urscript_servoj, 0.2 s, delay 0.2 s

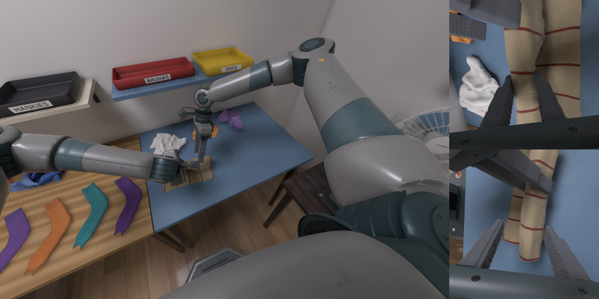R joints 99 30 -116 99 116 -59 -30, 562 -86 117, -21 29 -93, 97 -4 -23, 66. L joints 88 18 -117 123 35 -74 27, 568 -2 68, 57 -16 -81, -81 4 -58, 32. Torso joints 706. Base. Head -23 49. Camera 128 -31 647, 60 -25 -76, -38 -92 0
servoj([1.7315, 0.5271, -2.0317, 1.7210, 2.0278, -1.0242, -0.5259]) # right
rq_move(124) # right
servoj([1.5434, 0.3060, -2.0470, 2.1423, 0.6066, -1.2961, 0.4680]) # left
rq_move(192) # left
set_torso([0.706])
set_base([0.000, 0.000, 0.0000])
set_head([-0.3948, 0.8578])

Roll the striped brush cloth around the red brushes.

servoj([1.7612, 0.5586, -2.0684, 1.8185, 1.9249, -0.9396, -0.4547]) # right
servoj([1.5875, 0.3228, -2.0069, 2.0482, 0.9175, -1.1393, 0.3065]) # left
rq_move(202) # left
set_base([0.000, 0.000, -0.0004])
